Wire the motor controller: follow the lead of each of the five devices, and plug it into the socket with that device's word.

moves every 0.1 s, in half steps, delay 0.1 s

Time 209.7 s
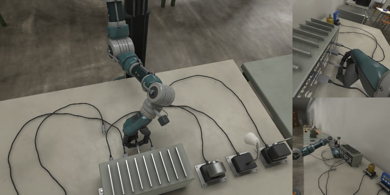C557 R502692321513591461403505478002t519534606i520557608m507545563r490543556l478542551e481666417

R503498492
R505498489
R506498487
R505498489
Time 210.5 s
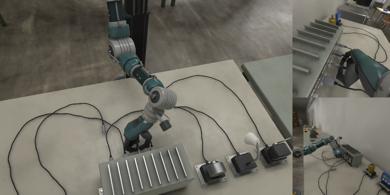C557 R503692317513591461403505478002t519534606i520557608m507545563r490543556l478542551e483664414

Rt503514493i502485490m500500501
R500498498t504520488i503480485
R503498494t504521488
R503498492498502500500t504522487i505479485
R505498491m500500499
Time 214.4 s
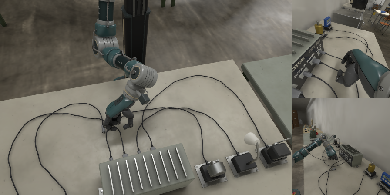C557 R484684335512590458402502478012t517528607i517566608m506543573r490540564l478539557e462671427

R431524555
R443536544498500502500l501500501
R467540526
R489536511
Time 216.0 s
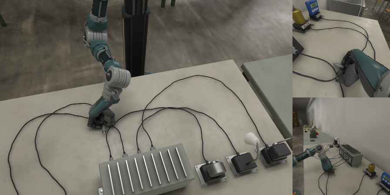C557 R470701343523588458403516480012t517528607i517566608m506543574r490540566l479539560e451675442

hold
hold
hold
Rt500505500i501495500
hold
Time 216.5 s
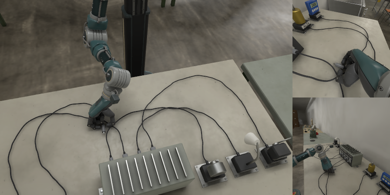C557 R469701342523588458403516480011t517528607i517566608m506543574r490540566l479539560e451675442

Ri501495500
Ri500495500
Ri500495500
Rt500502500i500495500
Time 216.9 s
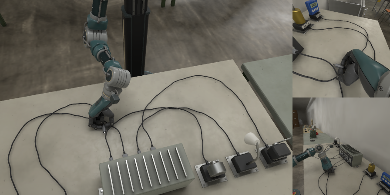C557 R469701342523588458403516480003t517533607i518559608m507543574r490540566l479539560e451675442

Rt500503500i500499500
Rt500501498i500497498
Rt501506496i502493496m500500498r500500498l500501498
Rt501509495i502489494m500500497r500500497l501500497
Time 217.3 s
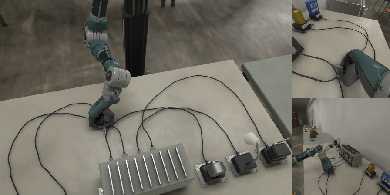C557 R469701342523588458403516480002t518533606i518558608m507543574r490540565l478539559e451675442

R500488504t501511495i502489494m500500497r500500497l501501497
R497470506i502489494m500500497r500500497l501501497
R495448508t500508496i502491496m500500497r500500497
R499430510500500502500t500505497i501494497m500500497r500500497l500500498
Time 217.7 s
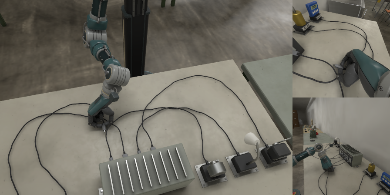C557 R469697343523588458403516480002t518533607i518557608m507544570r490540562l479540556e450675442

R519430506499498506500m500500497r500500497l500500498e503492470
R556448500501498510500t500506497i501494496m500500497l500500498e525494457
R589468494501498512500t500507497i501493496m500500497r500501497l500501498e552496451
R608486490500498514500t500508496i501492496m500500497l500501498e570496453
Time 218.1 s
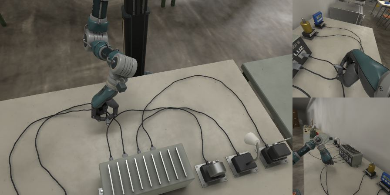C557 R476685343519589459403511479002t518533607i519557609m507544566r490540559l479540553e452673436

R614496489500498516500t501509495i502491495m500501498e575492456
R616500489500498516500m500501498r499501499l500501499e579486457
R614500489500496516500t501508496i502492495l500501499
R614500489500496516500t500506497i501494496r500501499
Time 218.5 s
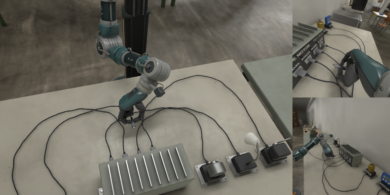C557 R503684340507591459403497477002t518533607i519557609m507545563r490542557l478542551e473671425

R608502484501496512500r500502499
R597506475499498508500
R576514464499498506500i501494497
R549520457
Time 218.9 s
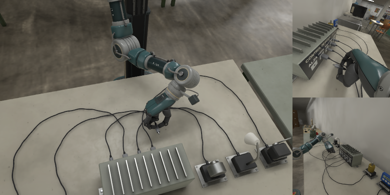C557 R523686334501591459404490475002t518533607i519557609m507545563r490543556l478542551e490664418

R527520457t500507496i501493496e526468465
R514518463t500508496i501491495e508470463
R509512475t500509495e502476468
R503506490t501510495i502490494
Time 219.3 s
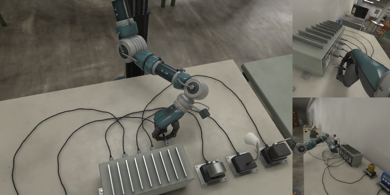C557 R527690326500591459404489475002t518533607i518557609m507545563r490543556l478542551e493658411

Rt500507497i501493496
Rt500505497i501494496
Ri501494497
R500498498502500500500
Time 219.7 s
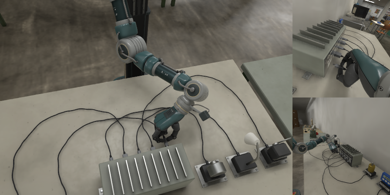C557 R527690325501591459404490475003t518533607i518557609m507545563r490543556l478542551e493658411

R499498488504500500500
R500498484506498501500
R501498488
R503498494
